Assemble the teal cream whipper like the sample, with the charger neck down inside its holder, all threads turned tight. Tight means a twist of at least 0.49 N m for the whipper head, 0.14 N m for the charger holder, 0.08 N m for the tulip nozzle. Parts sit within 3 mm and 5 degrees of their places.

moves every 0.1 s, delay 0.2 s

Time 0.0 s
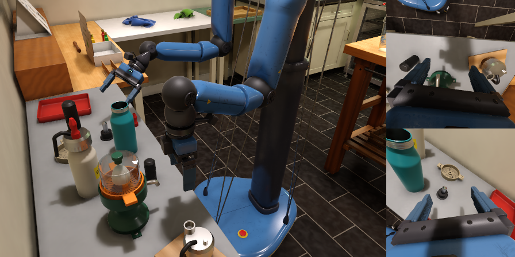C533 R426620495445554436417459537094e532593563 L491623393500600500533500406094e547590444

hold
R500497500 L500497500
R500490500e500491500 L500490500e500491500
R500481500e500482500 L500482500e500482500
R500477500e500478500 L500477500e500478500
R501477500e500479500 L501477500e500479500
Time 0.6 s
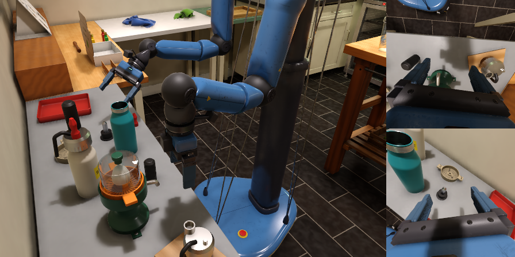C533 R426616495445554436417459537094e532592563 L491620393500600500533500406094e547589444

R501480500e500480500 L500480500e500480500
R500487500e500483500 L500487500e501483501
hold
hold
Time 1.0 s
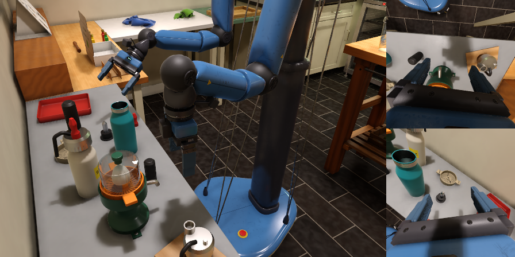C533 R426607495445554436417459537094e532583563 L491611393500600500533500406094e547579444

hold
hold
hold
B499501500
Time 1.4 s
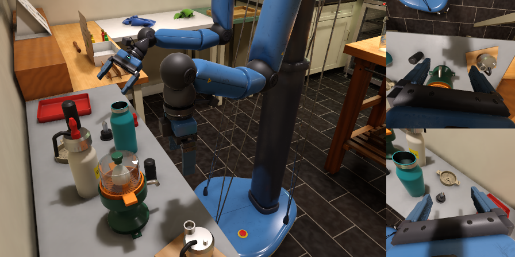C533 R426607495445554436417459537094e532581563 L491611393500600500533500406094e547577444

B496506498
B491514495
B485522492
B481528490
B478533488
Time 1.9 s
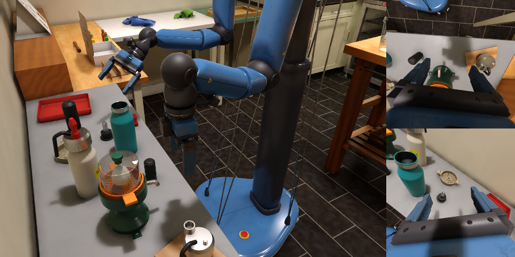C533 R428607494445554437417459538094e535581562 L492610392500600499532499405094e549577442

B476536487
B475536486
B476535486
B479532488
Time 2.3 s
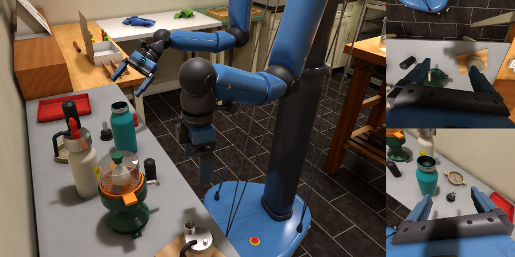C533 R442607488442554439418459541094e550581553 L502611384500600500529500404094e560577433

B482527490
B486521492
B491513495
B496506498
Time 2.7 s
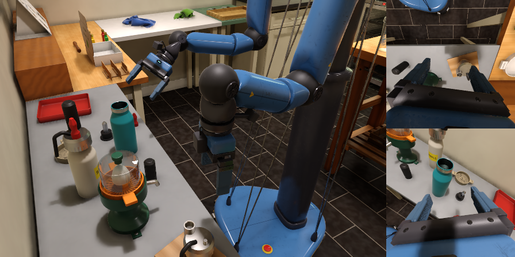C533 R455606483440554441420459544094e565581543 L511611376500600500525500403094e570577423

hold
hold
hold
hold
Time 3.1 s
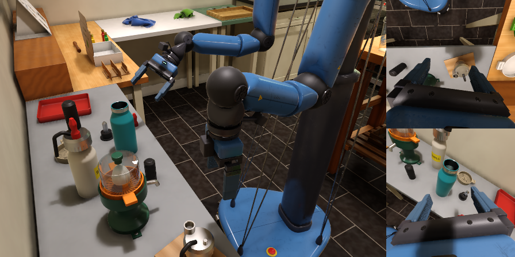C533 R458606481439554442420459544094e569581540 L513611374500600500524500403094e573577420

hold
R500501499504498505500 L500501497499494502500
R497505501508496510500 L497502495497487505500
R495511502515492517500 L494503493496476507500
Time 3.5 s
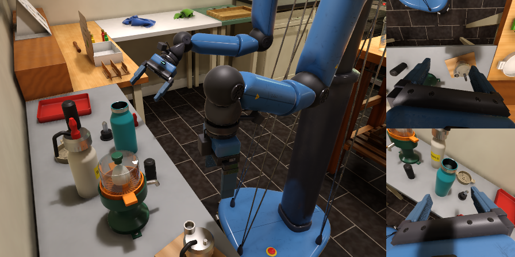C533 R457607482440554442420459544094e569581540 L512611374500600500524500403094e573577420

R494515503522489524500 L492503490496466510500
R494516502528487530500 L490504486496458514500
R495516500533485534500 L490504483497453517500
R497515497535484534500 L491504482500451519500
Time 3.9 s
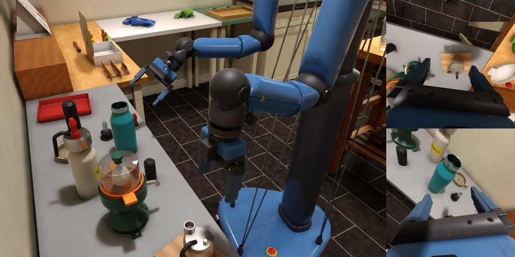C533 R455612482431550447434427518094e570581541 L509612370489599491563500422094e577579423

R499514496535484533500 L490505482503450519500
R499512494534485533500 L491506484507450516500
R499510492534486532500 L491507485511450512500
R500508489534486531500 L492508486515450507500
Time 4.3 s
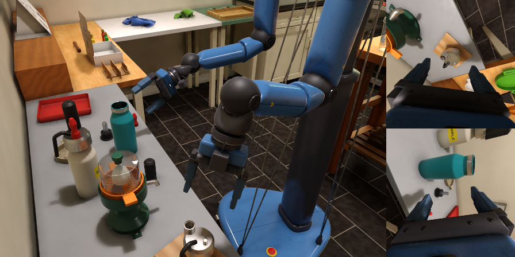C533 R454618481421540453473409468094e571580542 L506614363475595480595520477094e580579424

R501507487533487530500 L494510488518450503500
R502505485532488530500 L496512489518450498500
R503503483530488529500 L498512491518451495500
R503503483527490526500 L498510493515456494500
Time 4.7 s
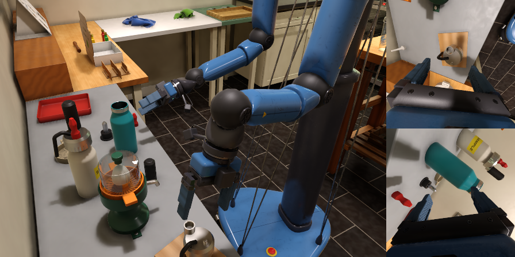C533 R454622477416525452524438425094e569581541 L502618357480596482580527553094e574577419

R504502485522492522500 L498509495511462493500
R503500489515495516500 L499507497507472494500
R502501493509496510500 L500504498504483497500
R501500497504498505500 L500501499501492499500
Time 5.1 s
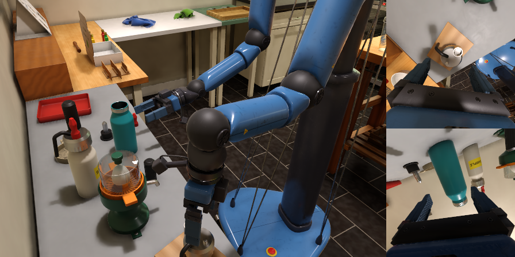C533 R455623469416512447552487415094e565581539 L501623354497600497529504596094e563572409

hold
L500499501500500500500
hold
R500500500 L500500500
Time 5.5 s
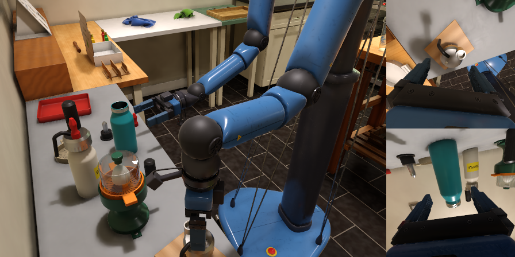C533 R455623467417509445555500416094e563581538 L501624353500600500513500599094e560570406

hold
R497500498 L500503500
R492501495 L500508501
R485502490501501500500 L500516502
R476503485 L499526502
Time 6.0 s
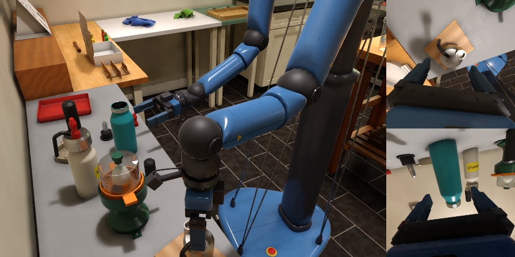C533 R454623467417509445555500416094e562581537 L501625353500600500513500599094e560570407

R471503482 L499531501
R472503482 L499530500
R478502485500500500460 L500523500500499501460
R487501491500500500460 L500513500500499501460
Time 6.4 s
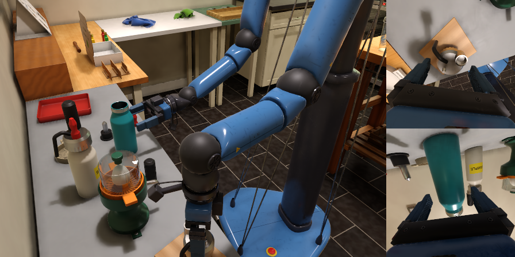C533 R445624461416509446554500416094e552579531 L501635354501600500513500599094e560570407

R495500496500500500460 L501506500500500500460
R499500499 L501501500500501500460
R500500500500500499460 L501499501500500501460
R500500501500500499460 L500499500500500501490
